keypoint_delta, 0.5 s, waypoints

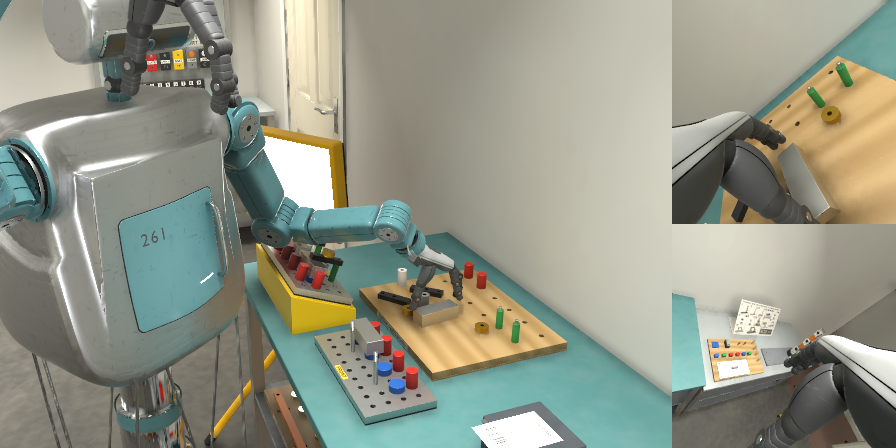R -142 107 597, 0 100 0, 84 0 -54, 96, tips 15 -12 123, 21 106 124, 4 106 125. L 207 697 1311, 0 100 0, -89 0 -46, 96, tips 15 11 123, 23 -104 125, 7 -106 126. Base. Camera 767, -1 37 93, 100 2 0

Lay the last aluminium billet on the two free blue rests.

R500500500 L501520500515501508487500493t500491501i501504500m500504500 B500500500
